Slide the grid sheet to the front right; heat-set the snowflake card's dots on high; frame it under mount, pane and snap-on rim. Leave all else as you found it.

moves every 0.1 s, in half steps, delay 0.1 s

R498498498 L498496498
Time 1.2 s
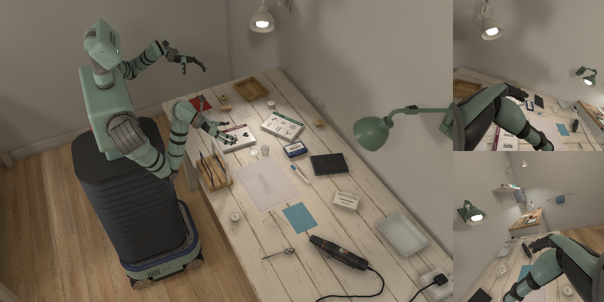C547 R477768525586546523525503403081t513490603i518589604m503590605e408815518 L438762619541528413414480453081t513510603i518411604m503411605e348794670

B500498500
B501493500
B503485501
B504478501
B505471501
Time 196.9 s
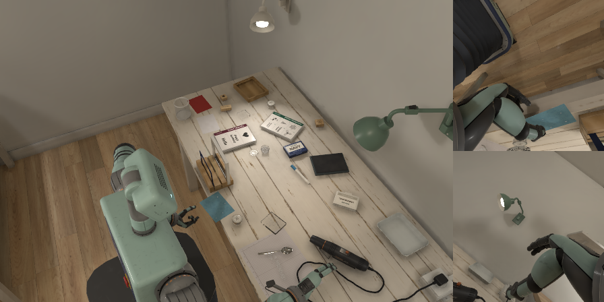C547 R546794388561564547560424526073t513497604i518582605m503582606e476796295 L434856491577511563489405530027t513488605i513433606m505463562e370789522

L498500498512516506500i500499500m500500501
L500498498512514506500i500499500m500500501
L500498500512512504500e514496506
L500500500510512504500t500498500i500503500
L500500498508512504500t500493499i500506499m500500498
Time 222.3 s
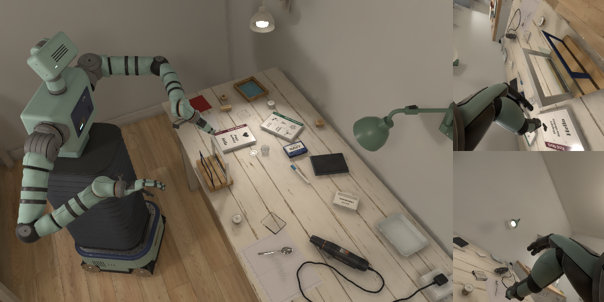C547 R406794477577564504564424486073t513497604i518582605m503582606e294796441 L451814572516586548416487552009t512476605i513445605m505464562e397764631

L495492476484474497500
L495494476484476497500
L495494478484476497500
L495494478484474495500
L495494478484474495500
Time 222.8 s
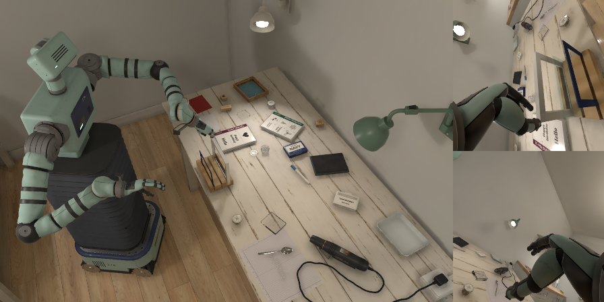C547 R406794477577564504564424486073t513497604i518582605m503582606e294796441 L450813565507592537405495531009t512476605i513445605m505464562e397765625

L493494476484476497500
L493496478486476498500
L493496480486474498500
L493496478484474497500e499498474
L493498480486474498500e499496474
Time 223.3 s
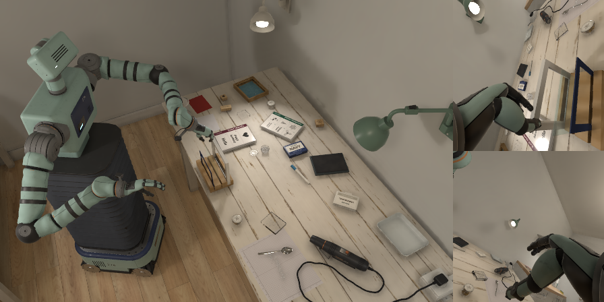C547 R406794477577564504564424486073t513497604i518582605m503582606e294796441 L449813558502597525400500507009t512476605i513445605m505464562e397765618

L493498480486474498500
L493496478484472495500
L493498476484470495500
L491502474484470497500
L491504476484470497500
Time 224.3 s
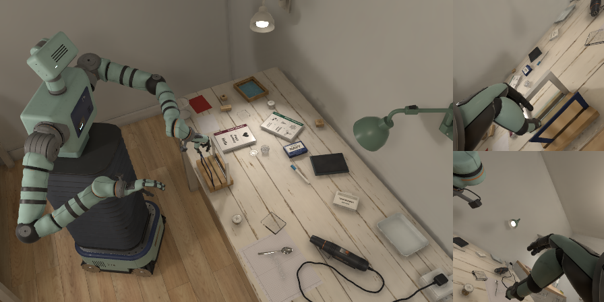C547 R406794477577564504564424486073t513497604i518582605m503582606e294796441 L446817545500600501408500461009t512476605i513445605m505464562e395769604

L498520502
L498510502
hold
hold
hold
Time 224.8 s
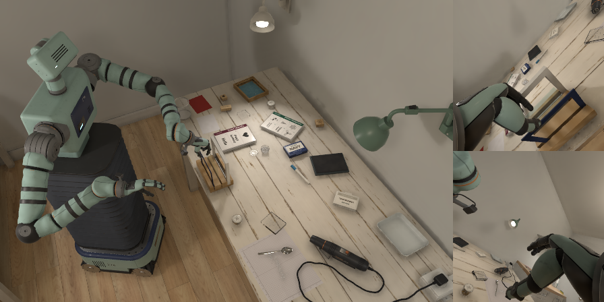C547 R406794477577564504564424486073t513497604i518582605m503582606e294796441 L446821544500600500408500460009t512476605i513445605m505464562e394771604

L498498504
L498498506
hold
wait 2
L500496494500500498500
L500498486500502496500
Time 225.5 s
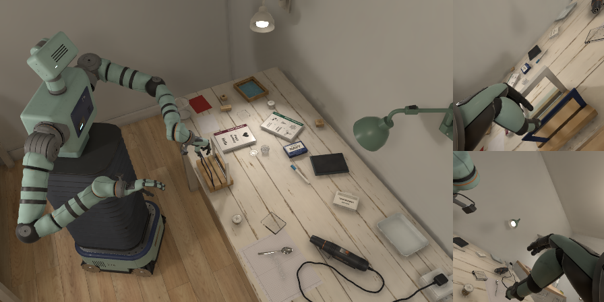C547 R406794477577564504564424486073t513497604i518582605m503582606e294796441 L446821545501600500408501460009t512476605i513445605m505464562e394771604

L498508488
L500520494500500498500
L500528498500500498500
L498530502
L498522502
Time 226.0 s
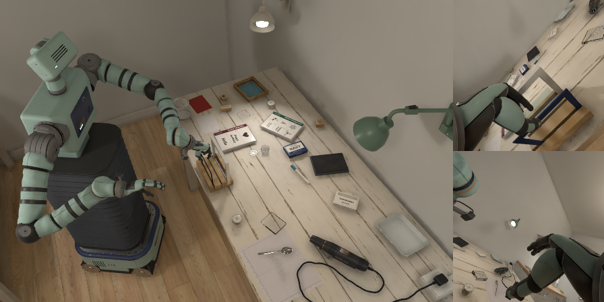C547 R406794477577564504564424486073t513497604i518582605m503582606e294796441 L446827542502600501408503461009t512476605i513445605m505464562e392774600

L500514502
hold
hold
Lt501497500i500503500
Lt500494500i500505500
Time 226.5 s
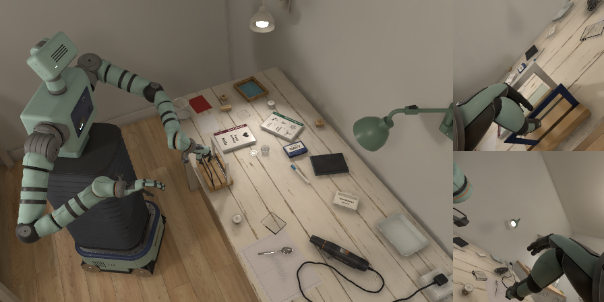C547 R406794477577564504564424486073t513497604i518582605m503582606e294796441 L446830542503600501408503461008t512476605i513446605m505464562e392775600

Li500505500
Lt500495500i500506500
Lt500495500i500505500
Lt500495500i501506500
Lt500495500i501506499
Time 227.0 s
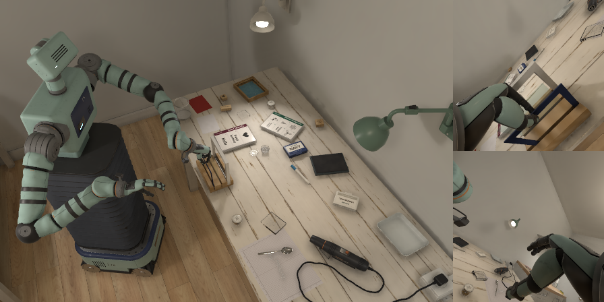C547 R406794477577564504564424486073t513497604i518582605m503582606e294796441 L446830542503600501408503461000t513468605i513454606m505464562e392775600

Lt500496500i501504499
Lt501495498i501506498m500500499
Lt501489496i502510496m500500497
Lt501486494i502514494
Lm500500497
Li502514494m500500497
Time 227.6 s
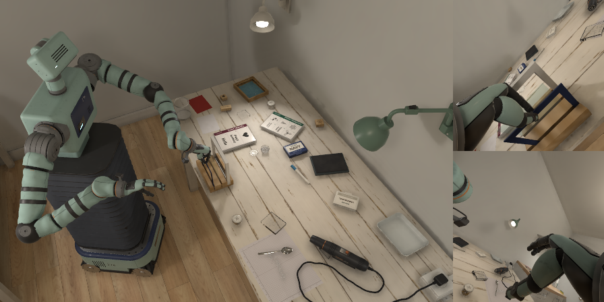C547 R406794477577564504564424486073t513497604i518582605m503582606e294796441 L446830542503600501408503461000t513465604i514456605m505464559e392775600

L496490502
L496484502i500514494m500500497
L498476504
L498468504
L498462502t498485494m500500498
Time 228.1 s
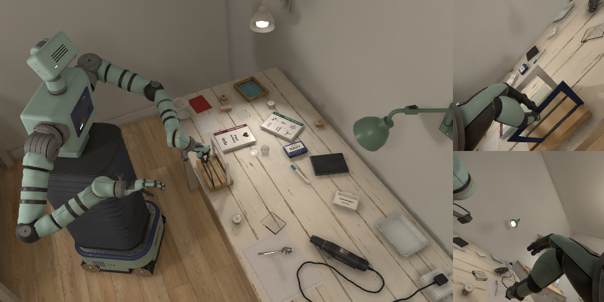C547 R406794477577564504564424486073t513497604i518582605m503582606e294796441 L446825542503600501408503461000t516467605i522458605m505464555e393773601

L498460502
L498466502e506480500
L498476502t501486494i495513494m500499499
L498486502t506489496m500499499
hold
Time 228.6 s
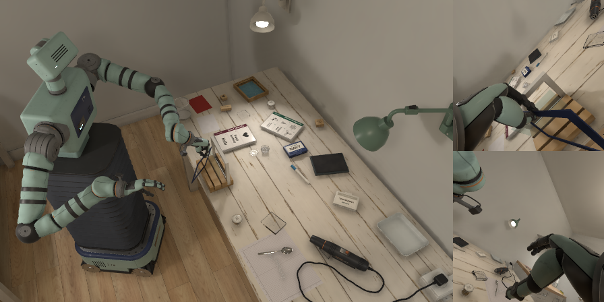C547 R406794477577564504564424486073t513497604i518582605m503582606e294796441 L446818542503600501408503461000t510463603i517459605m505463553e394769602

Lt509489496i499512495
L498496504
Lt510489496i500510496
L498494502t509491497i500508497
L498492502t509492497i500507497
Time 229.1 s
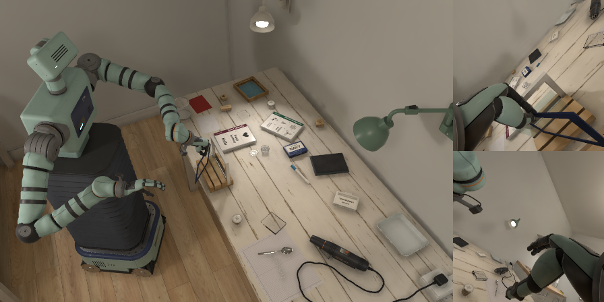C547 R406794477577564504564424486073t513497604i518582605m503582606e294796441 L446818542503600501408503461000t509464604i515458605m505463553e394769602

Lt508493498i500506498
Lt508493498i501504498
Lt508493498i500503499
Lm500500501
Li500502499
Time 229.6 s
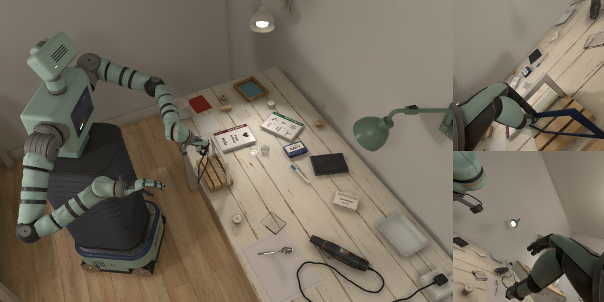C547 R406794477577564504564424486073t513497604i518582605m503582606e294796441 L446818542503600501408503461000t508466604i514459605m505463553e394769602

Lt507494499
Lm500500501
hold
hold
Lt507495499i500501500m500500501
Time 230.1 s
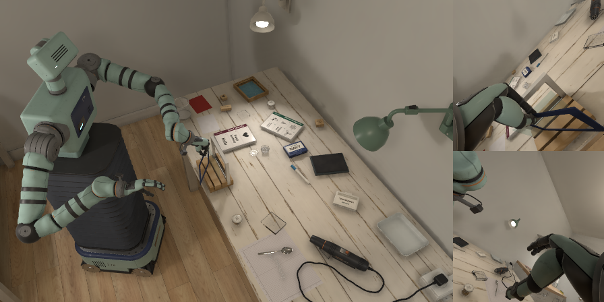C547 R406794477577564504564424486073t513497604i518582605m503582606e294796441 L446818542503600501408503461000t508467604i514459605m505463555e394769602

Lm500500502
hold
Lt506496499i500501500m500501502
hold
hold
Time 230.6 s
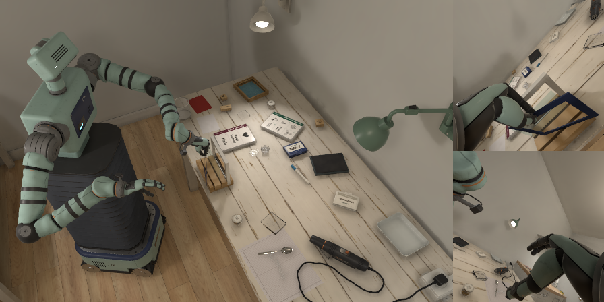C547 R406794477577564504564424486073t513497604i518582605m503582606e294796441 L446818542503600501408503461000t510467605i514457605m505463557e394769602

Lm500500501
Lt504496499
hold
hold
L498472502t504495498
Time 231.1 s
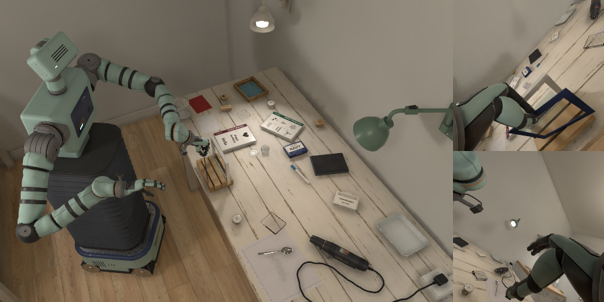C547 R406794477577564504564424486073t513497604i518582605m503582606e294796441 L446818542503600501408503461000t511467605i514457605m505463558e394769602

L498446502
L498424502
L498406504m500500499
L498396504
L498396502
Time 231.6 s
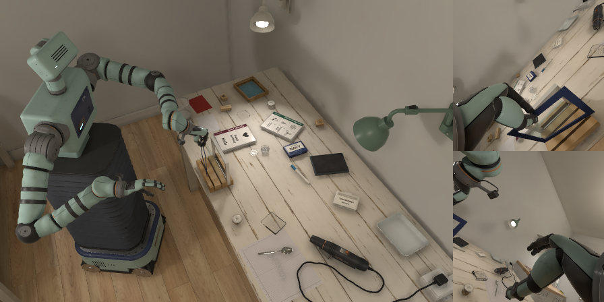C547 R406794477577564504564424486073t513497604i518582605m503582606e294796441 L446797542503600501408503461000t511467604i514457605m505463557e396759603

L498400502
L498406502
L498424502
L496448502
L498472504
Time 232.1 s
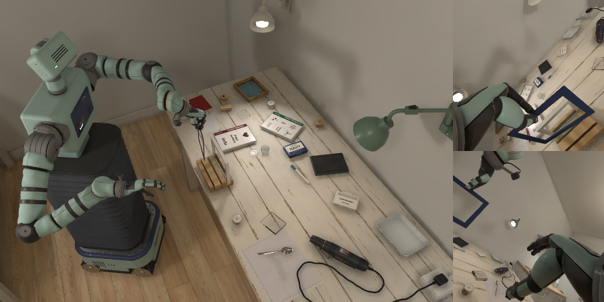C547 R406794477577564504564424486073t513497604i518582605m503582606e294796441 L446775542503600501408503461000t511467604i514457605m505463557e396746601

L498490504
hold
hold
B502503498
B507510493
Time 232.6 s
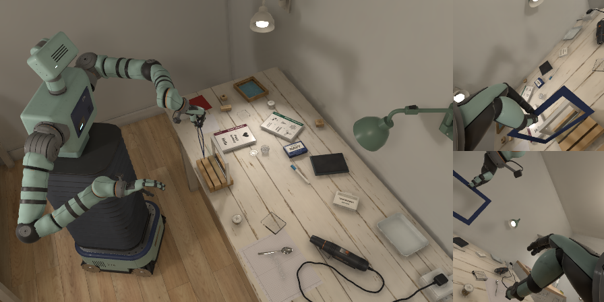C547 R406794477577564504564424486073t513497604i518582605m503582606e294796441 L446774542503600501408503461000t511467604i514457605m505463557e396746601

B514520485
B521531478
B527539472
B531545467
B534549464
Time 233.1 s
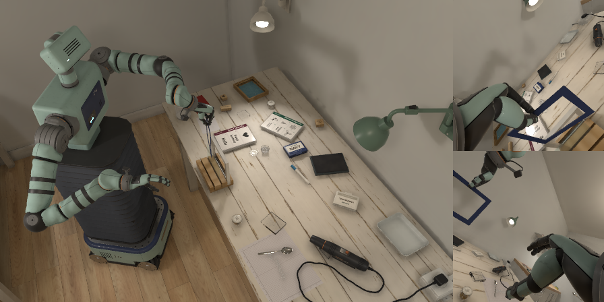C547 R412794484577564497562424481073t513497604i518582605m503582606e299797458 L459774545503600500405503470000t511467604i514457605m505463557e414746609

B535550464
B534548465
B531544467
B527539472
B521531479
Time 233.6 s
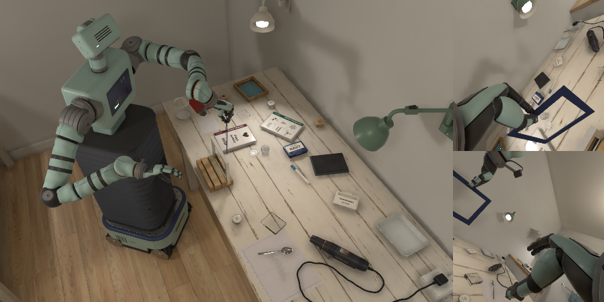C547 R423794493576564487559424473073t513497604i518582605m503582606e305796482 L477774547503600500402503482000t511467604i514457605m505463557e440746615

B514520486
B506509493
hold
hold
hold
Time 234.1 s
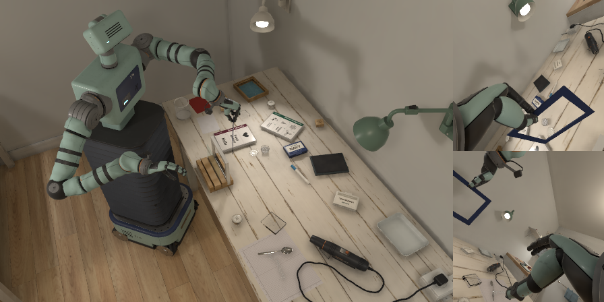C547 R424794494575564485558424471073t513497604i518582605m503582606e307796487 L479774547503600500401503485000t511467604i514457605m505463557e446746617

hold
hold
hold
hold
hold
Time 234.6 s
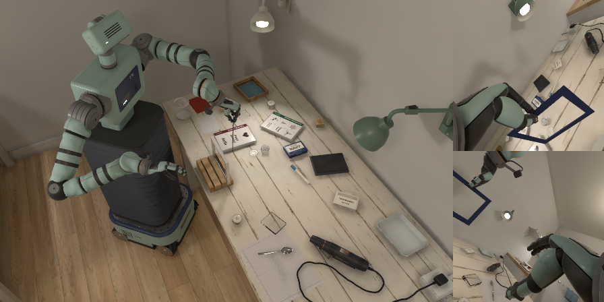C547 R425794494575564485559424471073t513497604i518582605m503582606e308796486 L480774547503600500401503485000t511467604i514457605m505463557e446746617

hold
L500498510502508504500
L501502518506516508500
L501504524508522510500
L501506528510528514500
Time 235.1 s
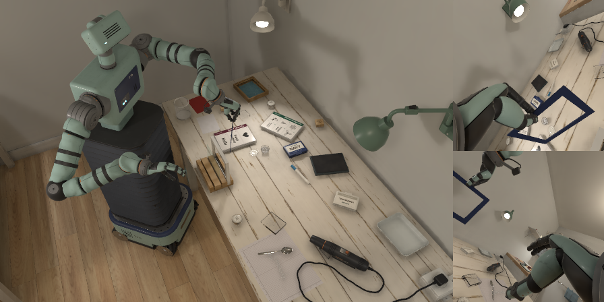C547 R425794494575564485559424471073t513497604i518582605m503582606e308796486 L480775550498600504400498496000t511467604i514457605m505463557e447747620

L501506530509532516500
L499506530512532514500
L501506532512532514500
L503508534510534514500
L505508536508532512500
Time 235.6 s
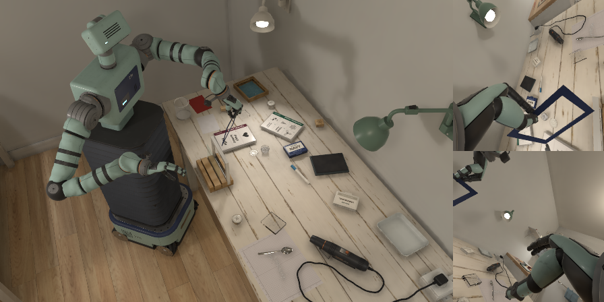C547 R425794494575564485559424471073t513497604i518582605m503582606e308796486 L481778558487598516405483526000t511467604i514457605m505463557e451751628

L505508538508532512500
L507510540508532512500
L507510540508532510500
L508512544506534508500
L510514548506534506500
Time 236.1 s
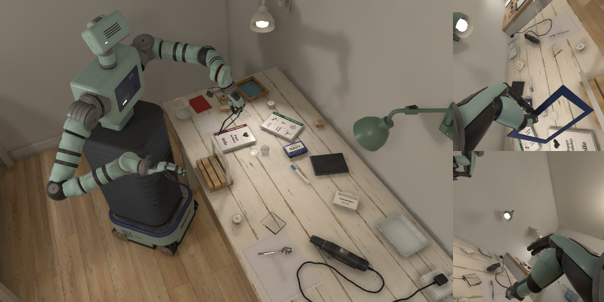C547 R425794494575564485559424471073t513497604i518582605m503582606e308796486 L483781569485595528420472553000t511467604i514457605m505463557e454757638

L512514552506534506500
L512516554504536506500e503534540
L512520558504536504500e501538542
L512520560504534502500e499534544
L512520564504534500500
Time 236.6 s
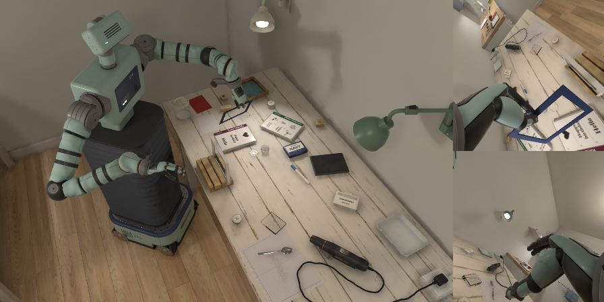C547 R425794494575564485559424471073t513497604i518582605m503582606e308796486 L487787584493593535443467575000t511467604i514457605m505463557e454765650

L514524569504534498500
L514526571506534496500
L513528575506536496500
L513530578506536496500
L511530580508534494500e478538555
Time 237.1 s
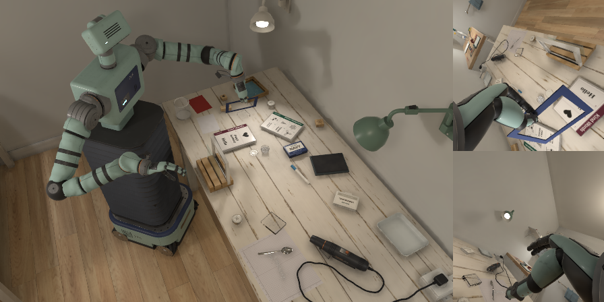C547 R425794494575564485559424471073t513497604i518582605m503582606e308796486 L491795604509592539471465589000t511467604i514457605m505463557e451774667

L509532584508532492500e474538555
L509532584508532490500e472534557
L507532586510532490500e468530557
L505532588512532490500e466528557
L503532590512532490500e462526557
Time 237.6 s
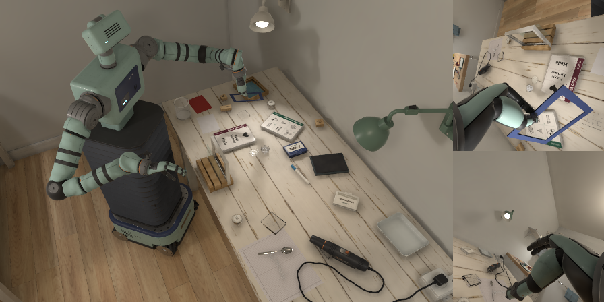C547 R425794494575564485559424471073t513497604i518582605m503582606e308796486 L495804628530586541496459591000t511467604i514457605m505463557e442784684

L499532590514530488500e458526555
L497530588516530489500
L495530588518530489500
L493528586518528489500
L491524584518528491500e450516544
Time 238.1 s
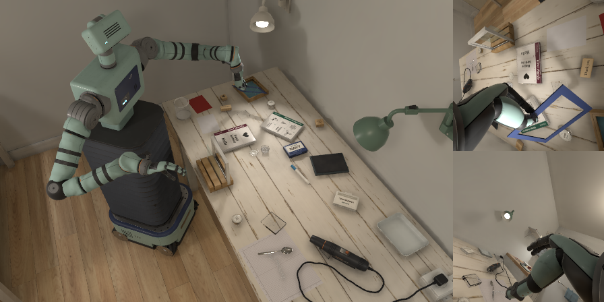C547 R425794494575564485559424471073t513497604i518582605m503582606e308796486 L495813653551576541516445582000t511467604i514457605m505463557e429790699

L489524584520528491500e451516540
L487522582520528491500e449512540
L485522582522528491500e449508538
L483520581524528491500e447506536
L481518579524528493500e447504534
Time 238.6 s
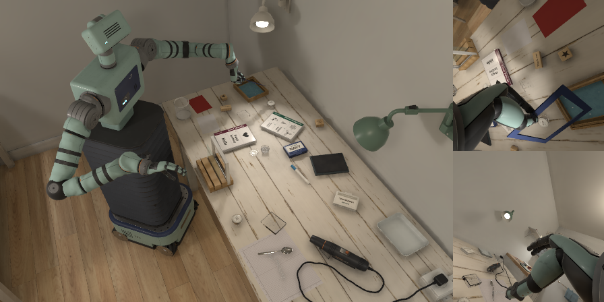C547 R425794494575564485559424471073t513497604i518582605m503582606e308796486 L492820676568563538531429563000t511467604i514457605m505463557e414793711

L481518577524526493500e447504530
L484522567522522493500e451508520
L488526556518518495500e458512513
L497532538512512496500e472516501
L503536522506506498500e486520494
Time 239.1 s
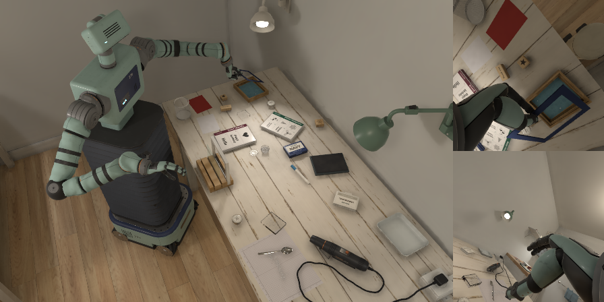C547 R425794494575564485559424471073t513497604i518582605m503582606e308796486 L490827692578553533537418543000t511467604i514457605m505463557e402795716

L504530510
L502520504502500500500
L500510500
L498500500
hold
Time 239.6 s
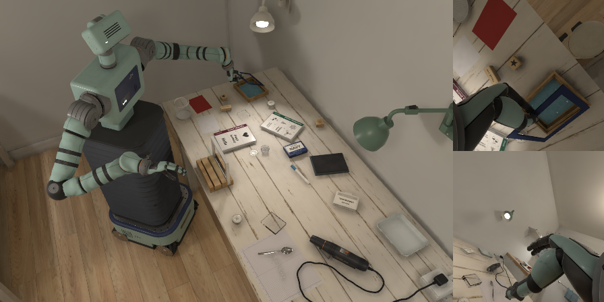C547 R425794494575564485559424471073t513497604i518582605m503582606e308796486 L491833694579552533538417541000t511467604i514457605m505463557e401798714

hold
hold
hold
hold
L500496498
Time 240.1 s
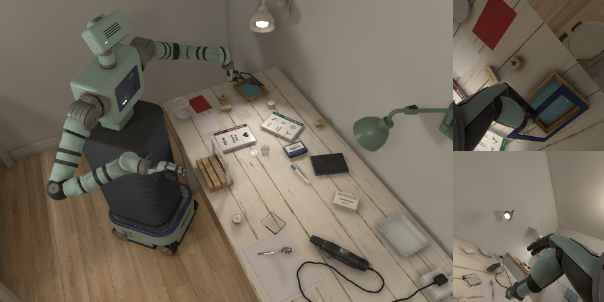C547 R425794494575564485559424471073t513497604i518582605m503582606e308796486 L491832694579552533538417541000t511467604i514457605m505463557e401798714

hold
hold
hold
L496508500498500498500
L496518498498502498500
